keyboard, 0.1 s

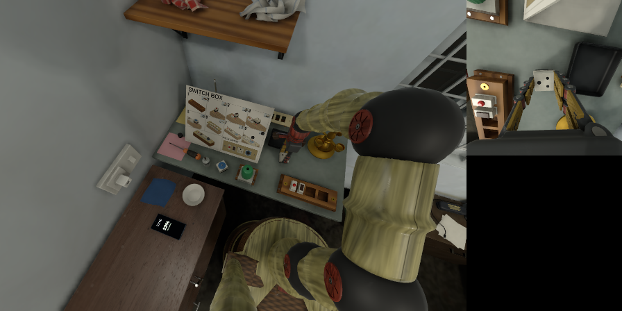R 260 797 400, 1 100 0, 14 0 99, 42. Base. Camera 851, 0 89 45, 100 0 0

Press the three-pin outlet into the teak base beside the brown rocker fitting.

> d3 r9 s5 q7 x9
